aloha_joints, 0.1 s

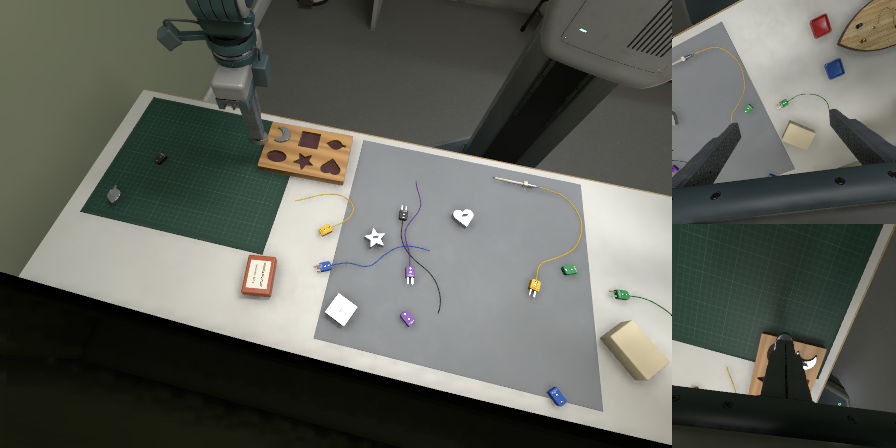R joints 87 72 -83 97 -91 94 91, 554 -529 860, 0 -1 -100, -91 -41 0, 0. L joints 84 42 -59 123 -78 115 -97, 480 205 971, 0 0 -100, 0 100 0, 128. Torso joints 586. Base. Camera 864 -200 1359, -38 -18 -91, -48 88 3
[1.474, 0.727, -1.038, 2.154, -1.363, 1.999, -1.689, 1.00, 1.522, 1.263, -1.454, 1.701, -1.589, 1.639, 1.590, 0.00, 0.586, 0.000, 0.000, 0.000]

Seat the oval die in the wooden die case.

[1.475, 0.726, -1.038, 2.155, -1.364, 1.999, -1.688, 1.00, 1.484, 1.238, -1.465, 1.761, -1.596, 1.596, 1.772, 0.00, 0.586, 0.000, 0.000, 0.000]
